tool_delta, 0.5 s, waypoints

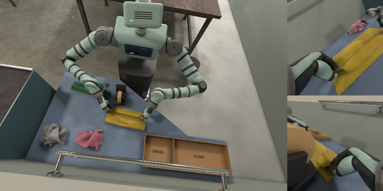R -126 856 295, 53 83 -19, 14 -31 -94, 2, tips 13 32 104, 18 47 105, 4 47 105. L 90 858 244, -26 96 -14, 28 21 94, 0, tips 13 -35 103, 18 -47 105, 3 -47 104. Base. Camera 875, 10 90 43, 99 -11 0

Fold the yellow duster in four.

R502497497500500500512t500493500i500507500m500507500 L499503499500500500514t499510501i500494500m500494500
